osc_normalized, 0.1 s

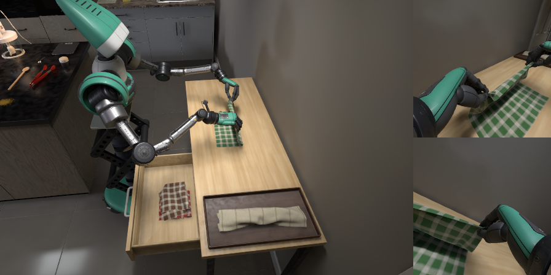R 631 -200 994, 54 7 -84, 84 -11 53, 0, tips 14 43 124, 17 54 126, 4 52 126, -13 47 121, -28 49 109. L 653 40 989, -5 -64 -77, -90 37 -25, 0, tips 15 -38 124, 23 -50 126, 3 -48 125, -13 -47 122, -28 -49 110. Base. Camera 354 -1139 1863, 9 71 -70, 99 -12 0

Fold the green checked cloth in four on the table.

[-0.037, 0.003, -0.015, -0.014, -0.015, -0.012, 1.00, 0.000, 0.000, 0.000, 0.000, 0.000, 0.000, 0.000, 0.000, 0.000, 0.000, 0.000, 0.000, 0.000, 0.000, 0.000, -0.032, 0.000, -0.017, 0.029, -0.033, -0.056, 1.00, 0.000, 0.000, 0.000, 0.000, 0.000, 0.000, 0.000, 0.000, 0.000, 0.000, 0.000, 0.000, 0.000, 0.000, 0.000, 0.000, 0.000, 0.000]
